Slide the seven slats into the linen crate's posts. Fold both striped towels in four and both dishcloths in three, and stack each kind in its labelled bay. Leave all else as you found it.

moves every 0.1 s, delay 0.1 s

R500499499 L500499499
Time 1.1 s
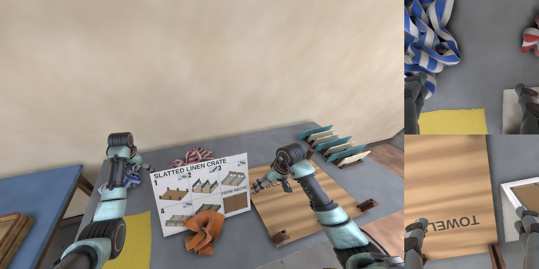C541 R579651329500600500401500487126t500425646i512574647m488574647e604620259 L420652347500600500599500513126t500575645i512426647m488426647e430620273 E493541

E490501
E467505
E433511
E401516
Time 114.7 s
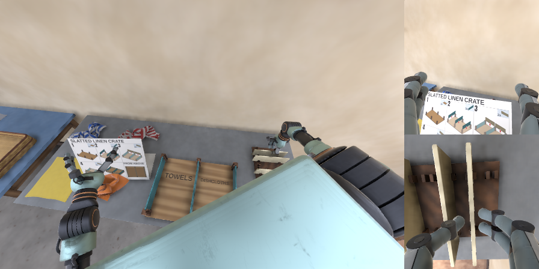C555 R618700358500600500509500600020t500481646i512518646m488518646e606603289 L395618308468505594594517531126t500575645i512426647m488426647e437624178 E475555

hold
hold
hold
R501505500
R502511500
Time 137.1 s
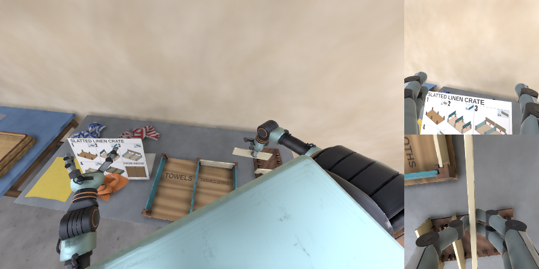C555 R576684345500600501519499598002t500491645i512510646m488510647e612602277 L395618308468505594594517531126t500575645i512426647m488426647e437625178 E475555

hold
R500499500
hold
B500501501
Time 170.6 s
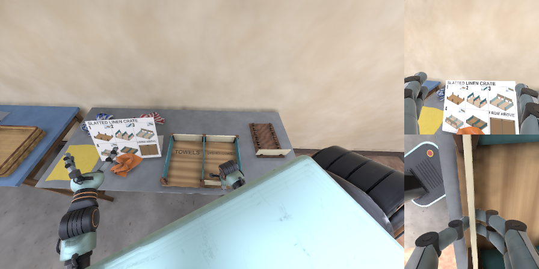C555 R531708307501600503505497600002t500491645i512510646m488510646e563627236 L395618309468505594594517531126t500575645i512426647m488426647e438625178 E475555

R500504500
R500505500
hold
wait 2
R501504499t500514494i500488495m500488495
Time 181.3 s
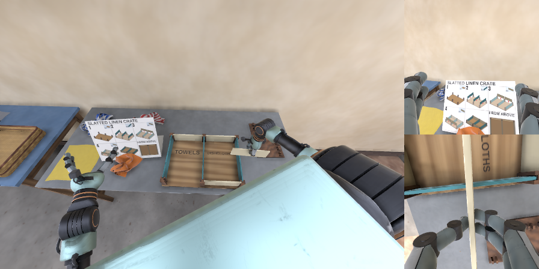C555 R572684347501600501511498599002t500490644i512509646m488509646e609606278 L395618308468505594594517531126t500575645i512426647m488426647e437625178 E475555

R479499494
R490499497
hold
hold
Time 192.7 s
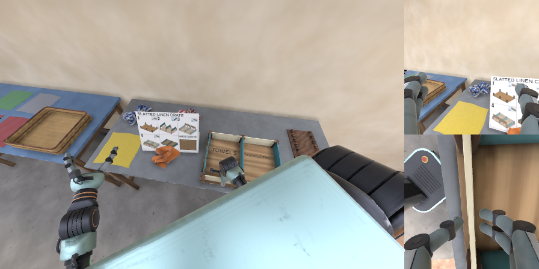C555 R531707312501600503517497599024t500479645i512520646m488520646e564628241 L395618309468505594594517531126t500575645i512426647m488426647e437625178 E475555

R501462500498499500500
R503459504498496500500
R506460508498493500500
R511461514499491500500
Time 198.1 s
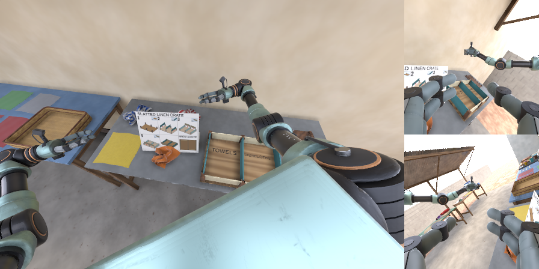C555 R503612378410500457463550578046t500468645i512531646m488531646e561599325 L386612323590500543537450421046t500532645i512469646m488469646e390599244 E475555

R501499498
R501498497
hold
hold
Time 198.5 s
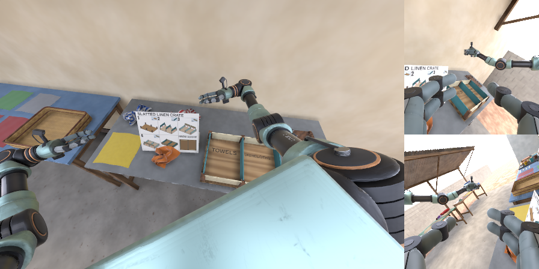C555 R503612378410500457463550578046t500468645i512531646m488531646e561599324 L386612323590500543537450421046t500532645i512469646m488469646e390599244 E475555

hold
B502503497
B507509490
B514519480
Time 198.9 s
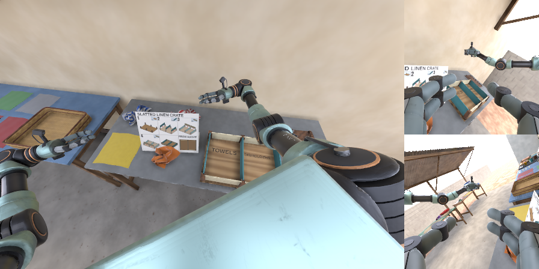C555 R503612378410500457463550578046t500468645i512531646m488531646e561599325 L386612323590500543537450421046t500532645i512469646m488469646e390599244 E475555

B521529469
B527536461
B533543454
B537548448
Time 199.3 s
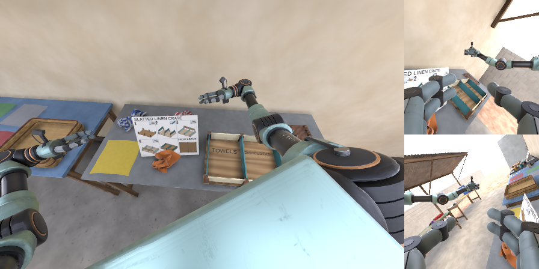C555 R503612378409500457463550578046t500468645i512531646m488531646e562599325 L386612323590500543537450422046t500532645i512469646m488469646e392599242 E475555

L501499499 B541552442
B541552441
B541552441
B541552442
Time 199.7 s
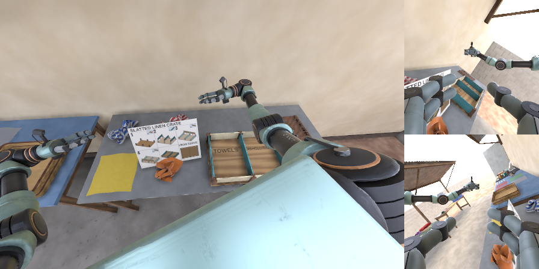C555 R503612378409500457463550578046t500468645i512531646m488531646e563599325 L386612323590500543537450422046t500532645i512469646m488469646e393599241 E475555

B537547448
B533543452
B528536459
B522528469
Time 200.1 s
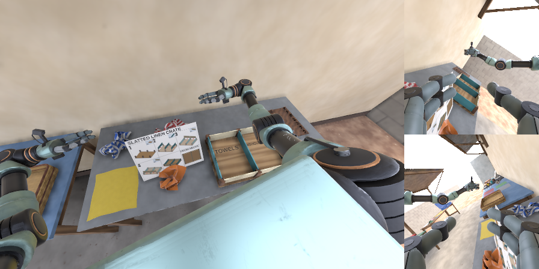C555 R503612378409500457463550578046t500468645i512531646m488531646e563599324 L386613323590499543537450421046t500532645i512469646m488469646e393599242 E475555

B515519479
B507511488
hold
hold
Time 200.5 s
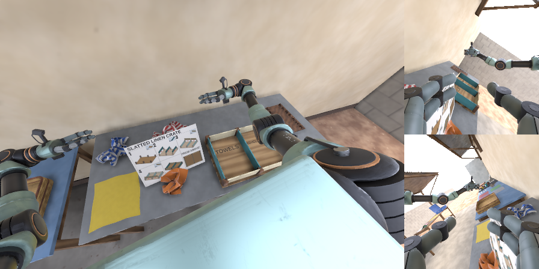C555 R503612377409500457463550578046t500468645i512531646m488531646e563599323 L386613323590499543537450421046t500532645i512469646m488469646e391599243 E475555

hold
hold
hold
hold
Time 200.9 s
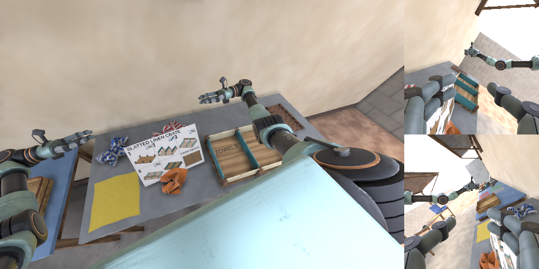C555 R503612378409500457463550578046t500468645i512531646m488531646e561599324 L386612323590500543537450422046t500532645i512469646m488469646e390599244 E475555

hold
hold
hold
hold
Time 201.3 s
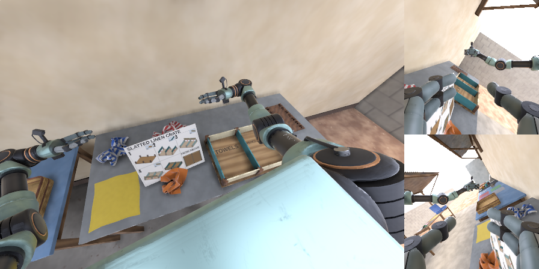C555 R503612378410500457463550578046t500468645i512531646m488531646e561599324 L386612323590500543537450421046t500532645i512469646m488469646e390599244 E475555

E503500
E521498
E550494
E578491
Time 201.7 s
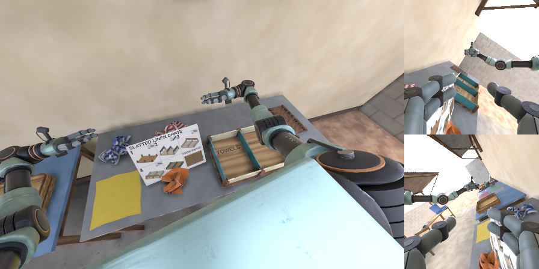C555 R509612378408500461466550580046t500468645i512531646m488531646e565599321 L390612328592500539534450420046t500532645i512469646m488469646e391599248 E477555

E589489
E578491
hold
hold
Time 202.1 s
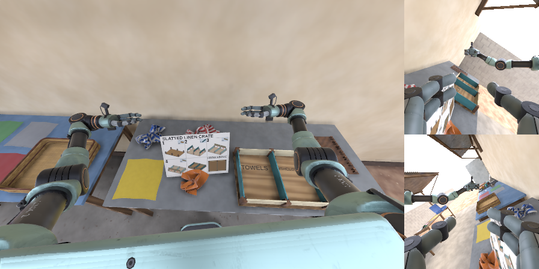C552 R558613366400500495495550586046t500468645i512531646m488531646e592600294 L429613359600500506505450413046t500532645i512469646m488469646e403600284 E497552

hold
hold
hold
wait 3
R500502499 L500502499
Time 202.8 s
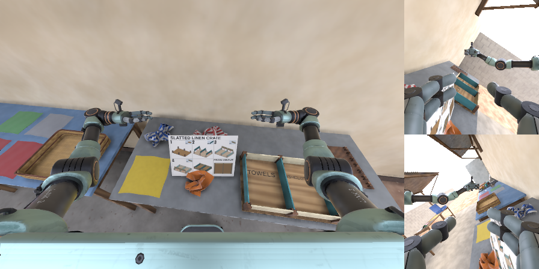C552 R564613362400500500500550587046t500468645i512531646m488531646e595600289 L435613362600500501500450413046t500532645i512469646m488469646e406600289 E500552

R500506499e500507501 L500506499e500507501
R500511498e500514500 L500511499e500514500
R500516498e500518500 L500516499e500518500
R500519499e499518501 L500519499e500518501
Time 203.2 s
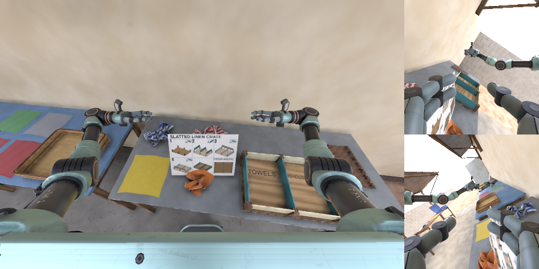C552 R564613362400500499499550587046t500468645i512531646m488531646e595599289 L435613362600500501500450413046t500532645i512469646m488469646e406599289 E500552

R500523499e499519502 L500523498e501520501
R500525499e498519502 L500525498e501520502
R499524499e499520502 L500524499e501520502
R499521499e499521501 L501521499e501521501
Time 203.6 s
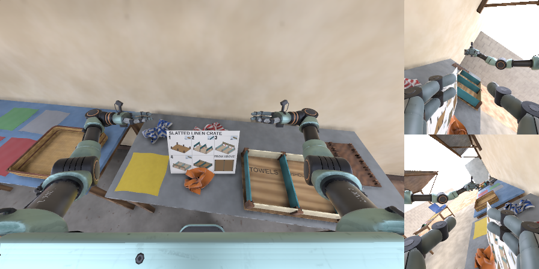C552 R565615362400500500500550587046t500468645i512531646m488531646e595599290 L435615362600500501500450413046t500532645i512469646m488469646e406599289 E500552

R500520499e500521500 L501520499e500521501
R500520498e500521500 L500520498e500521501
R500521498e500520501 L500521499e500520501
R500520499e500520501 L500520499e500520501
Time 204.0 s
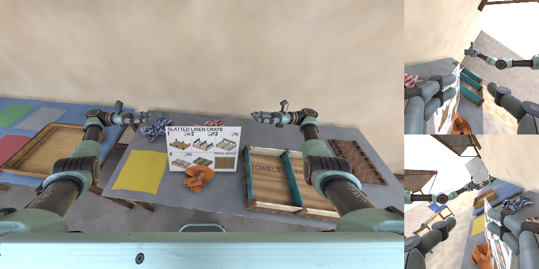C552 R564615362400500499499550587046t500468645i512531646m488531646e594599290 L435615362600500501500450413046t500532645i512469646m488469646e406599289 E500552

R500521499e500520501 L500521499e500521501
R500519499e500520500 L500519499e500521500
R500521498e500521501 L500521498e500521501
R500520498e500521501 L500520498e500521501
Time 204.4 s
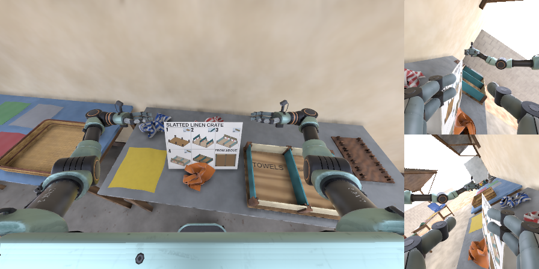C552 R564615362400500499499550587046t500468645i512531646m488531646e594599290 L435615362600500501500450413046t500532645i512469646m488469646e406599289 E500552

R500520499e500521501 L500520499e500521500
R500520499e500521501 L500520499e500521501
R500519499e500520500 L500519499e500520500
R500520499e500520501 L500520499e500520501
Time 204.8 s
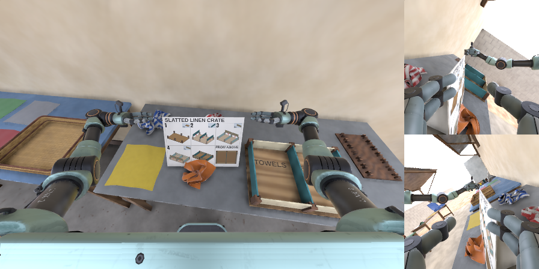C552 R564615363400500499499550587046t500468645i512531646m488531646e594600290 L435615362600500501500450413046t500532645i512469646m488469646e406600289 E500552

R500521499e500521501 L500521499e500521501
R500521499e500522500 L500521499e500522500
R500522499e500522500 L500521499e500522500
R500522498e500522500 L500522498e500522500
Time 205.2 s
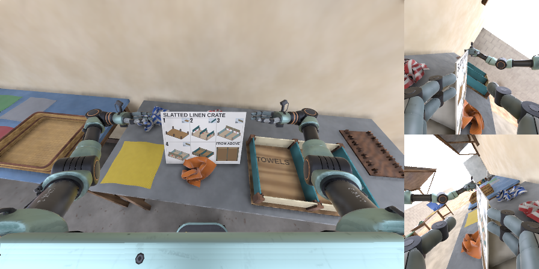C552 R564614363400500500500550587046t500468645i512531646m488531646e594599290 L435615362600500501500450413046t500532645i512469646m488469646e406599289 E500552

R500520498e500520500 L500520498e500520500
R500519499e500520501 L500519499e500520501
R500519499e500520501 L500519499e500520501
R500520499e500521501 L500520499e500521501
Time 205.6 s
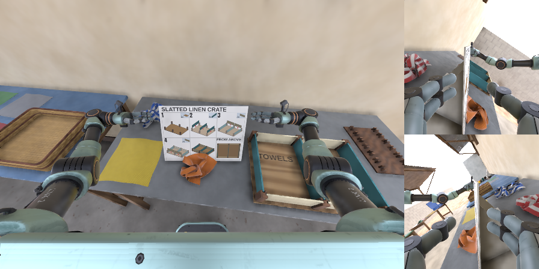C552 R564614363400500500499550587046t500468645i512531646m488531646e594599290 L435615362600500501500450413046t500532645i512469646m488469646e406599289 E500552

R500518499e500521500 L500518499e500521500
R500515499e501522499 L500515499e499522499
R500510499e501516499 L500510499e499516499
R500505499e500507500 L500505499e500508500
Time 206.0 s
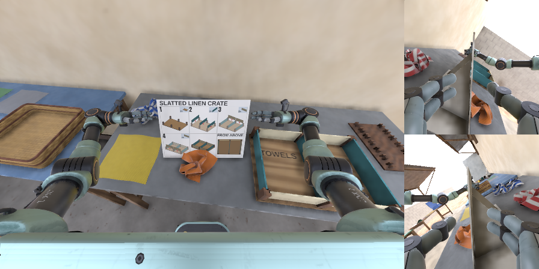C552 R564613363400500500500550587046t500468645i512531646m488531646e595599290 L435613362600500501500450413046t500532645i512469646m488469646e406599289 E500552

hold
R500500498
hold
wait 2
R497499499t500504500i500495500m500495500 L504499498t500495500i500504500m500504500
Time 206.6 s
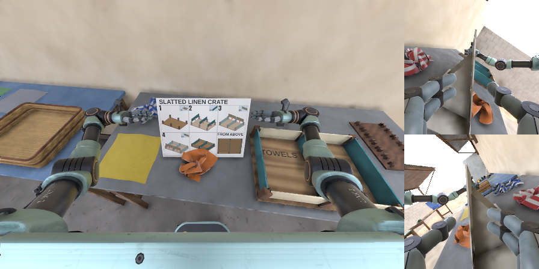C552 R564613362400500500500550587046t500468645i512531646m488531646e595600289 L435613362600500501500450413046t500532645i512469646m488469646e406600289 E500552

R493499498 L509499498
R487500497t500504500i500495500m500495500 L515499498i500504500m500504500
R484500497t500504500i500495500m500495500 L520499498t500496500i500504500m500504500
R483499498t500504500i500496500m500496500 L522499498500501500500t500496500i500504500m500504500
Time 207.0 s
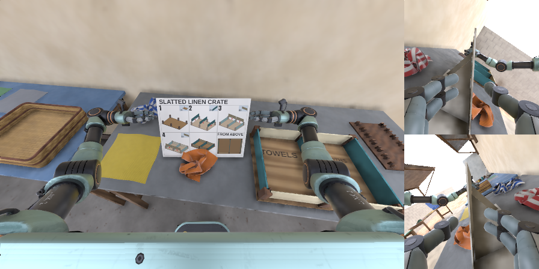C552 R562613362400500499500550587038t500472645i512527646m488527646e594602288 L439613362600500501500450413038t500527645i512473646m488473646e407603287 E500552

R483499497t500504500i500497500 L521499498t500499500i500501500m500501500
R483499498t500506499i500495499m500495499 L521499498t500493498i500505499m500505499
R484500497t500501500i500499500m500499500 L521499498t500499500i500502500m500502500
R486499498500501500500t500505499i500496499m500495499 L517499498t500494498i500504499m500504499
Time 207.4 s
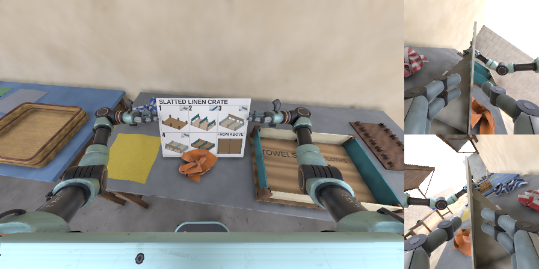C552 R554612362400500500500550587027t500478645i512521646m488521646e592606285 L449613362600500500500450413028t500522644i512477646m488477646e410607285 E500552

R491500498t500499501i500501501m500501501 L511499498t500502501i500500501m500500501
R496499499 L505499499t500496499i500503499m500503499
Lt500503502i500499501m500499501
Ri500501500
